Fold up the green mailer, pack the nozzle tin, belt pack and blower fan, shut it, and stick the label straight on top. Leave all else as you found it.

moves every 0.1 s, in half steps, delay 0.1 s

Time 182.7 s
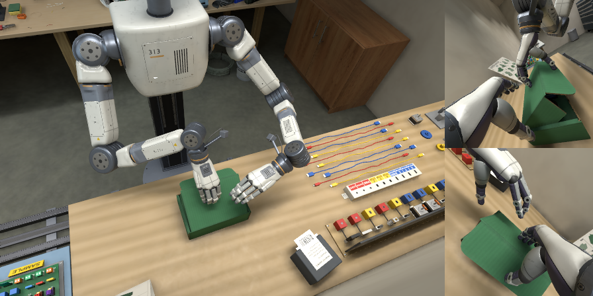C554 R502713361496600508547509412082t515498624i521595625m504595625r487596622l473593608e416696377 L534711353462591485577540550096t515511623i521396625m504395625r487395622l473399604e572688450

Rt500506500i500496500m500498500r500494500l500498501 L510582418518510479500
R500506500496500498500t500508501i500495501 L504598455512506485500
R500508500489500493500 L498606489
R498510501483500492500t500507501i500495501m500497501r500497500l500499500 L494580513
R498510501482500490500m500498500 L495544518
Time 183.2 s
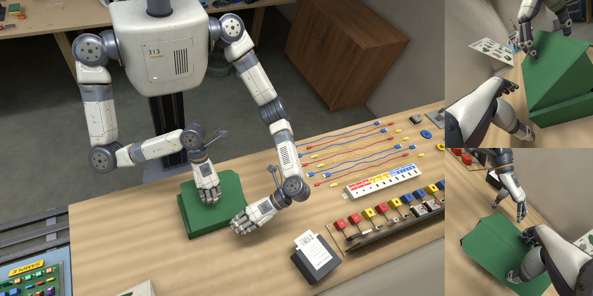C554 R503714360499600503548503412076t515502625i521593626m504593625r487590622l473591609e414696378 L536734339475597500585522549096t515511623i521395625m504395625r487395622l473399604e562686428

R499512498479500490500t500504500i500496500 L498514511
R499512498478500488500
R500512496481500488500t500504500r500499500
R501510494482500490500t500505500i500498500m500498500r500498500l500499501
R500508493483500492500l500498501
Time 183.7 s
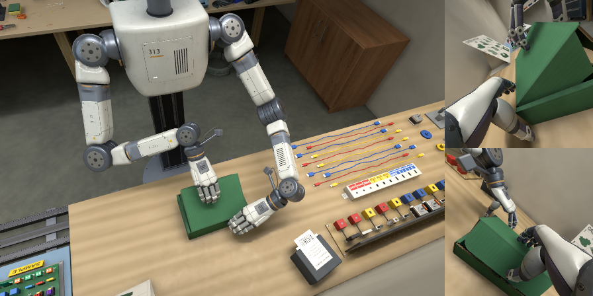C554 R503716360507599488547487413070t515505625i521589626m504592625r487588622l473590609e409698381 L535737341475597499584522549096t515511623i521395625m504395625r487395622l473399604e562687430

R500506493483500492500t500505500i500498500m500498500r500498500
R500506496489500493500t500505500i500498500m500498500r500498500l500497500
R499508498491500494500i500498500m500498500r500498500
R496516505486500492500t500505500i500498500m500498500r500498500l499498500 Li501499500
R494526509478502488500t500505500i500498500m500498500r500498500l499499500e471510518
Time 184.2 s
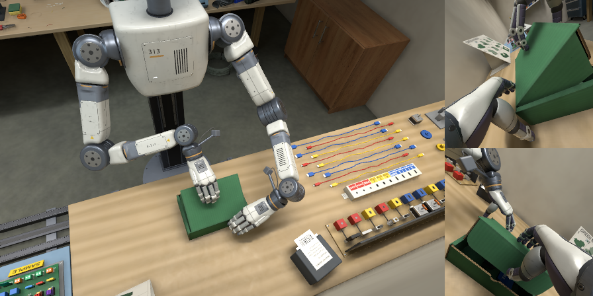C554 R503717359513597477546474415064t515508625i521586626m504588625r487585622l473586609e404700383 L535737341475597499584522549096t515511623i521395625m504395625r487395622l472399604e562687430

R493532511474502486500t500505500i500497500m500498500r500498500l500498500
R493532511475500487500t500505500i500496500m500498500r500498500
R495522508483500492500t501505500m500498500r500498500l500498500
Rm500498500r500498500
Rt500505500i500495500
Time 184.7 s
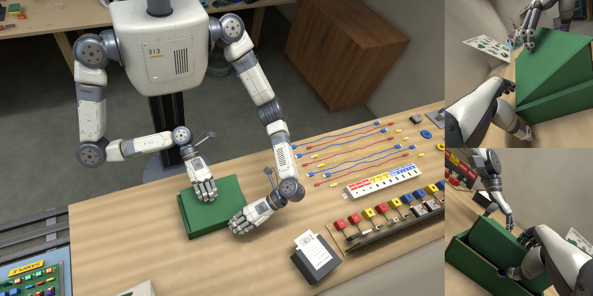C554 R502723361521590461543456421062t515510625i521586626m504586625r487582622l473584609e399702387 L535737341475597500584522549096t515511623i521395624m504395625r487395622l472399604e562687430

Rm500498500l500499500
Ri500494500r500499500
hold
Li501500500
Rt501506500i499495500m500498500r500499500
hold
Li501499500
Rr500499500
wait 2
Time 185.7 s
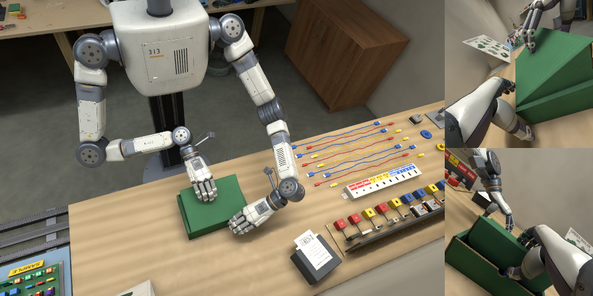C554 R502723361521589461543455421060t515510625i521586626m504585625r487581622l473582609e399702388 L535737341475597500584522549096t515511623i521395624m504395625r487395622l472398604e562687430

R501502502507500503500t500502500i500498500m500499500
R503498508518498510500t500499500i500501500m500501500r500501500
R503496512525498513500t500498500i500502500m500502500r500503500l500503500
R500496514526500514500r500501500
R497502514525500513500t500499500i500501500m500501500r500502500
R494506513525500513500t500498500m500501500r500503500l500503500 Lt500498501i499501501m500501500r500501500l500501501
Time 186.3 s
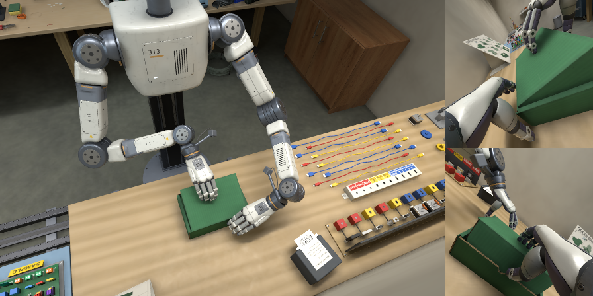C554 R502722363515595473546469417067t515508625i521589625m504589625r487584622l473585609e402702386 L535737341475597500584522549096t515511623i522395625m504395625r487395622l472398604e562687430

R492510514522500512500t500491500i500508500m500508500r500513500l500511497e512496493 L506478498t500484501i499512501m500512500r500512500l500511505
R492512517522500512500t500494500i500506500m500502500r500507500l500507498 L514446496i499512501l500510505
R492514517518500510500t500491500i500510500m500508500r500511500l500509496 L522420501494496502500i500512500m500512500r500511500l500508504
R494516516514500508500 L520418516487488506500t500490500i500510500m500512500r500511500l500510502
R494520516509500506500t500496499i501505499l500503499 L518424532482482509500t500486500i500511500m500512500r500512500l500512501e543506575
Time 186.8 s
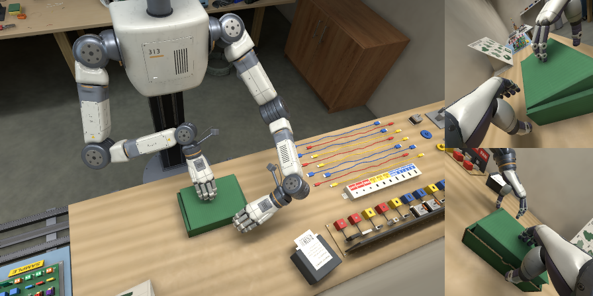C554 R500724367506599490548488413084t515500625i521599625m504599625r487594622l473594607e405702386 L537729340475597498584523549073t515496624i521408626m504407625r487406622l472408608e565685431

R496522512i500498500 L516428537480480510500t500486500i500511500m500512500r500511500l500513500
R498522508i500499500m501497501 L516428537479478511500t500489500i500511500m500512500r500512500l500510500
R499518503t500499500i500501499m501495501l500501500 L515430538479478511500t500501500i500504500m500504500r500506500l500502500
R498512501i500503498m501494501 L509446530485482510500t501490498i500506499m500503499r500506500l500502500
Ri501504497 L505474516492492505500t500497500i500505500m500505500r500505500l500502500
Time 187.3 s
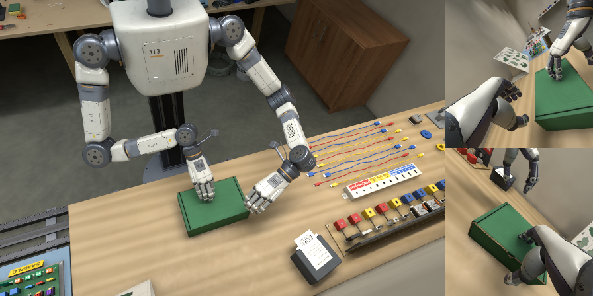C554 R499728370503600494548493412091t515496624i521599626m504604625r487599622l473598606e404702387 L541710348469592477572538558042t515481625i521424626m504424625r487424622l472424609e574687450

Rm500493501 Lm500505500r500504500
Ri500500498m500492501 L501502497t500499500i500502500m500501500
Ri500497500 Lt502481496i500510498m500504499
Rm500492501 Lt500501500i500501500m500501500
Ri500498501m500491500 Lt500504501
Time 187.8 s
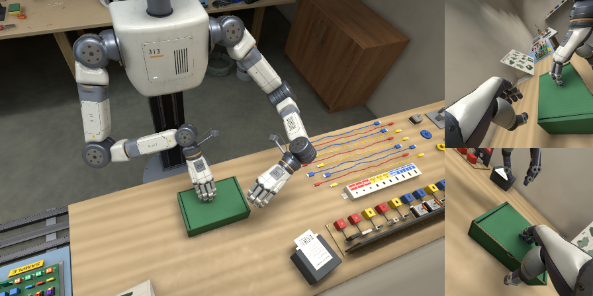C554 R499728370504600493548492413091t515495624i521601624m504602625r487599622l473597606e404702387 L542707350468591473569542559029t515473624i521430625m504428625r487428622l473426609e574687454

Li500495501
L498500494498498501500
Rm500494501 L498498485495494503500e500500500
L495498477492490505500e501500502
L495498470488486507500e501500502
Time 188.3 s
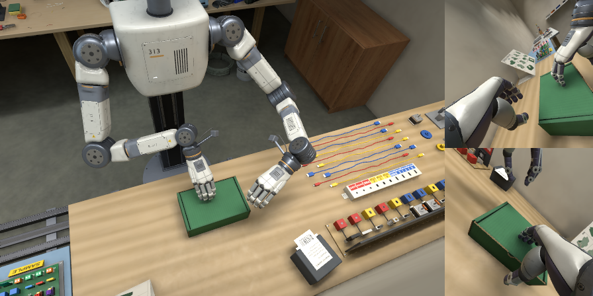C554 R499728370504600493548492413088t515495624i521599625m504598625r487599622l473597606e404702387 L542707349468590471568543559033t515477625i521429625m504429625r487428622l473426609e574688454

Rm499495501 L494498464485484510500e498502501
L496496456480478510500e497502502
Rm499495501 L500494451479474511500e497504502
L506494449478470514500e497504502
L510496449476466515500e497506502
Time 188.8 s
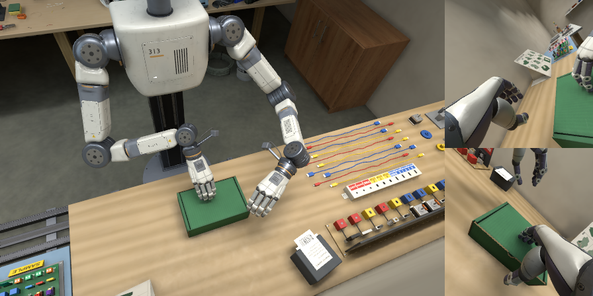C554 R499728370504600493548492413088t515495624i521599625m504598625r487599622l473597606e404703387 L541705337467581452552558562033t515477625i521429625m504429625r487428622l473426609e574688454

L517500449475462513500e497504502
Rm500496501 L527504452477458512500e494506502
L537506458480454513500e494506502
L544510465481452512500e494506502
L551516472484450508500e497506502
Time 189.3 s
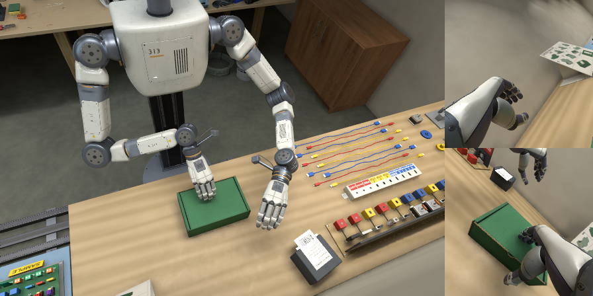C554 R499728370504600493548492413088t515495624i521599625m504597625r487599622l473597606e404702387 L546705326477568431526573563033t515477625i521429625m504429625r487428622l473426609e573689455

L558520483485448507500e496504500
L561524492487448506500e497504502
Rm500497501 L561526504490448504500e497504502
L562532513495450503500e496504500
L559532519496452500500e496504500
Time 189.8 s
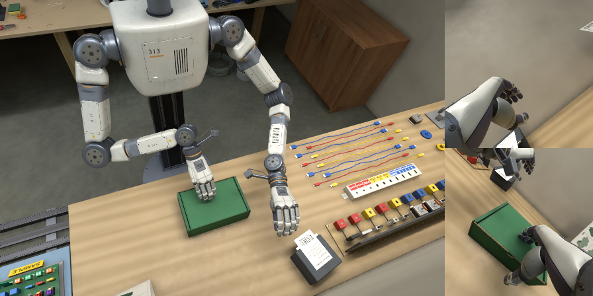C554 R499728370504600493548492413088t515495624i521599625m504598626r487599622l473597606e404703387 L563710322509558419492581558033t515477625i521429625m504429625r487428622l473426609e572690455

L555532524497456499500e496504500
Rm500497500 L548530527499460498500e497504499
L541526528502466499500e497502499
L532522525502472499500e497502499
L526518522502478499500e497502499
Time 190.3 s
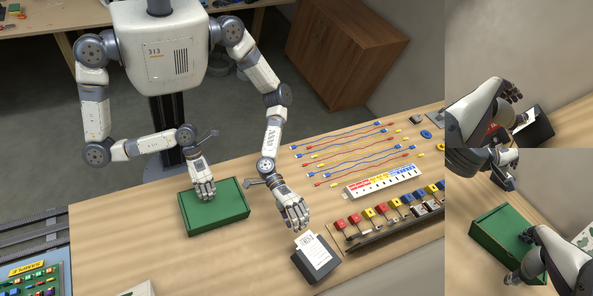C554 R499728370504600493548492413088t515495624i521599625m504598625r487599622l473597606e404703387 L575716328534557425475582551033t515477625i521429625m504429625r487428622l473426609e571691455

Rm499498500 L520514516501484497500e499502498
L511508510501490497500e499500498
L505504504
hold
Rm500498501
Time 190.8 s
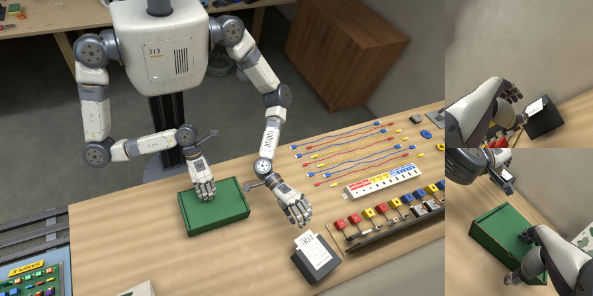C554 R499728370504600493548492413088t515495624i521599625m504598625r487599622l473597606e404702387 L579719332544557431470582549033t515477625i521429625m504429625r487428622l473426609e571691455

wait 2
R499500498t500512500i500486500m500487500r500489500l500489503 L517524475501498502500t500497500i500502500r500505500l500505500
R497490495 L534544453t500491498i500504499m500502499
R487458487503492501500t500511500i500487500m500488500r500489500l500488502 L535548447t500497500i500502500m500501500
R478430476500484500500t500510500i500487500m500488500r500489500l499492499 L526534462t500493498i500504499m500502499r500504500l500504500
R472436470500472500500t500511500i500487500m500488500r500488500l499494499 L513516483t500499501i500503501m500504501r500506500l500505500
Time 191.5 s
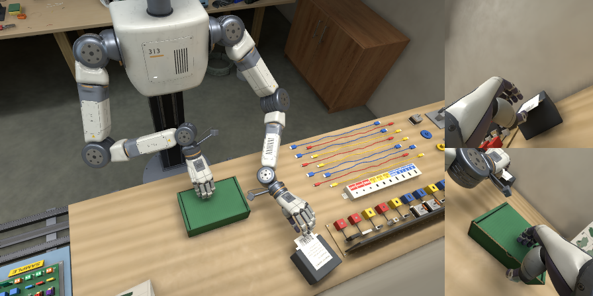C554 R498725369503600494549493413064t515507625i521585625m504586625r487588622l474585610e404702386 L584726325544558431469582549025t515471624i521432625m504430625r487433622l473430609e567692448

R475462468501464502500t500510500i500488500m500488500r500488500l499492499e451460453 L504504495i500504500l500505500
R478484464502458503500t500510500i500488500m500488500r500488500l500488500 Lt500499501i500504500m500504500r500506500l500506500
R479492463502458503500t500510500i500489500m500488500r500487500l500488500 Lt500497500i500506500m500505500r500506500l500506500
R478496462501458502500t500510500i500493500m500489500r500487500l500489500 Lt500496500m500505500r500506500l500506500
R479494463501458502500t500511500i500495500m500495500r500494499l500495500 Lt500496500i500505500m500505500r500506500l500506500
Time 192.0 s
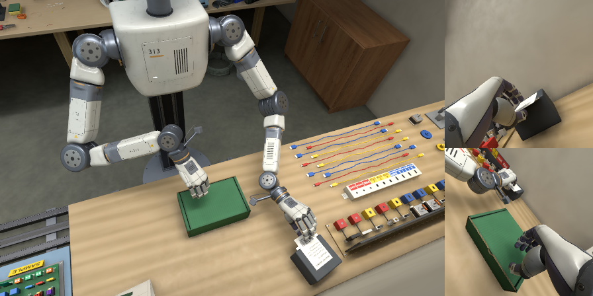C554 R492716360503600496575495434027t515523625i521564625m504566625r487567622l473568609e390690374 L586728323544558431469582549016t515469624i521438625m504436625r487442622l473439609e566692445

R479494463501458502500t500501500i500499500m500499500r500496499l500497500 Lt500496500i500506500m500505500r500506500l500506500
R481494462501456502500t500506498i500494499m500498499 L500498500t500496500i500505500m500505500l500505500
R481496462501456502500t500502499i500499500m500499500l500499500 L502486496t500495500i500505500m500505500
R480496465503458501500t501510498i500497499m500497499 L505472492t500495500i500506500m500505500
R480496465503458501500t500502501i500501501m500499501 L506464491t499495500m500505500
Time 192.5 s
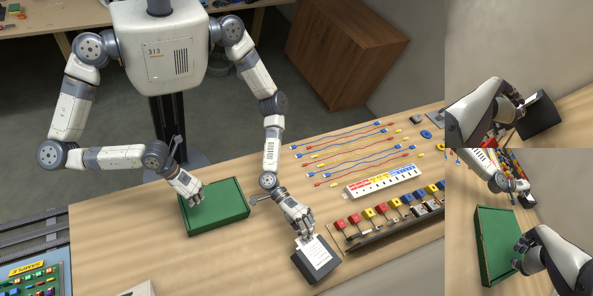C554 R487715352502600497593497462014t515531624i521559625m504561625r487561621l473563609e382682369 L586727323544558431469582549004t516463624i521445626m504443625r487448622l473446610e566692445

R478496464501456502500t500502500i500498500m500499500 L506462491i500503500m500503500r500501499l500501500
R480494465501456502500t499497501i500501500m500501500 L506462491t500493498i499504498m500501499r500502499l500503500
R479494463501456502500t500499500i500501500m501500500 L508460490t501487495i499508497m500502498
R482494464502456503500m500500501 L506462491t502482493i499509496m500503498r500502499
R481496467501460502500m500499500 L503462493t502483493i500507497m501504498
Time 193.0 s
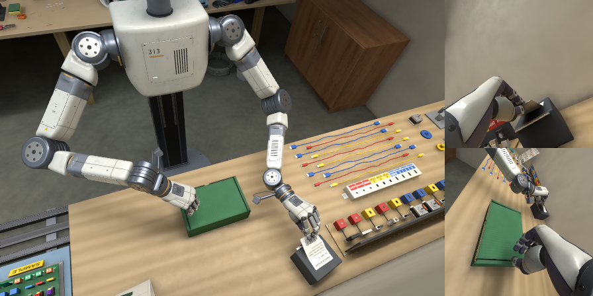C554 R482713343501600500600499502012t515533624i521560625m504561625r487561621l473563609e379672363 L588717320544558431469582549000t515460625i521450625m504446625r487450621l473449610e569689445

R489496479501474502500 L502462496t503481493i500508497m501506498l500502500e516486499
R495498492500488500500m500500499 L500460500e518484503
L496456505
Rm500501500 L486454511
L457462529498504501500
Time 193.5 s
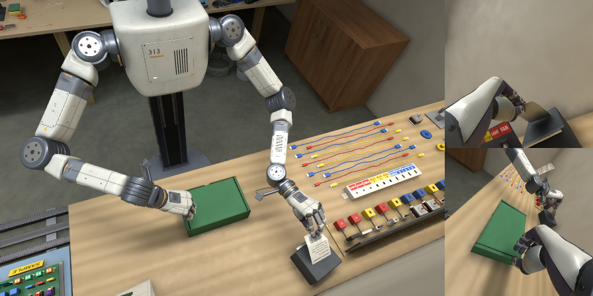C554 R480713339501600500598499517012t515533624i521560625m504560625r487561621l473563609e381671362 L588708320544558431469582549000t515460625i522451625m504447625r487451621l473451610e572687446

L422478549498508501500
L399492561500510500500
L396494563500510500500
L395494562500510500500
L395496562500510500500
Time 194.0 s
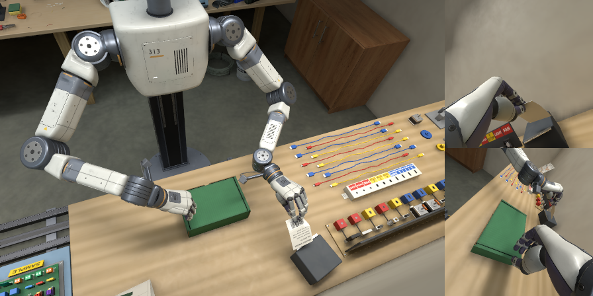C554 R480713339501600500599499517012t515533624i521560625m504561625r487561621l473563609e381671362 L567702332539558428472582550000t515460625i522451625m504447625r487451621l473451610e574689457

L396496561500510500500
L396496561500510500500e487516525
L396494561500510500500
L396494561500510500500
L396496561500510500500
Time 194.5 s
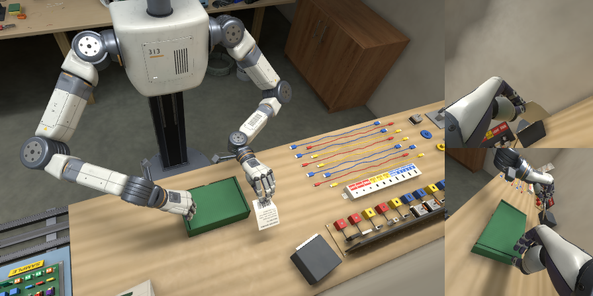C554 R480713339501600500599499517012t515533624i521560625m504561625r487561621l473563609e381671362 L544701346534558426476582552000t515460625i522451625m504447625r487451621l473451610e571692463

L395498559500510500500
L394500550501508497500
L391504533501508494500t503481492i498507497m500506497
L388516502504510491500
L395524479506510487500e437532452
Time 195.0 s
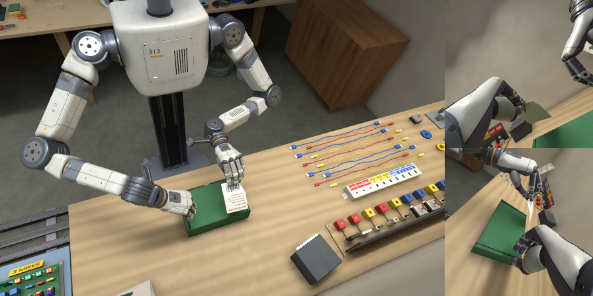C554 R480713339501600500599499517012t515533624i521560625m504561625r487561621l473563609e381671362 L518700359529557423481582554000t515460625i522451625m504447625r487451621l473451610e561700466

L430520476
L471508488501502494500
hold
L504498502500502500500
L503500501
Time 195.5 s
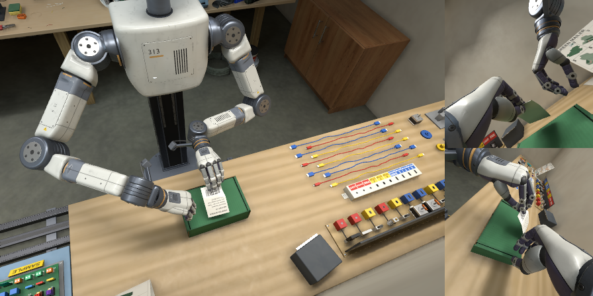C554 R479713339501600500599499517012t515533624i521560625m504561625r487561621l473563609e381671362 L503704356530557424489582557000t515460624i521451625m504448625r487451620l473452610e552705459

hold
L499504498499496506500
L497510499495490515500
L497518499492484521500
L497520499491482523500
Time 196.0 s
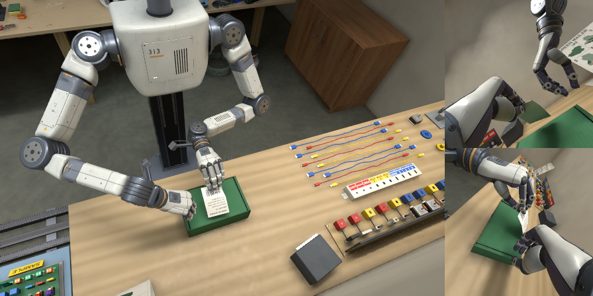C554 R480713339501600500599499517012t515533624i521560625m504561625r487561621l473563609e381671362 L503705356529558424482582555000t515460624i521451625m504448625r487451620l473452610e549706460

L499522498493484519500
L500524500
L499526503
L497524507
R521506508 L496524512
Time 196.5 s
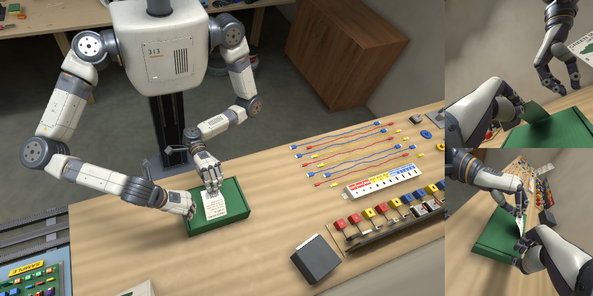C554 R480713339501600500599499517012t515533624i521560625m504561625r487561621l473563609e381671362 L503711356530558424469581549000t515460624i521451625m504448625r487451620l473452610e544709461

R558512518 L495524515
R592518529 L494526516498500501500
R606520533 L495528518497500499500
R600534534 L495530518494500499500
R585552534 L495530518493500497500
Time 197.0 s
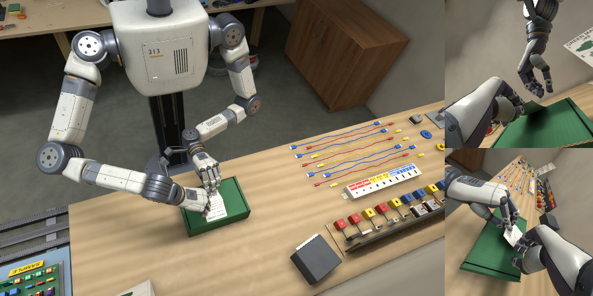C554 R497716344500600501599500517012t515533624i521560625m504561625r487561621l473563609e397675360 L502717360530557423469582548000t515460624i521451625m504448625r487451620l473452610e543709464

R560554528 L495532515491500496500
R530532514 L494530513491500496500
L496524509492500498500e499500498
L496518505493500497500
R498504501 L498512501t502490497i500503499m500503499
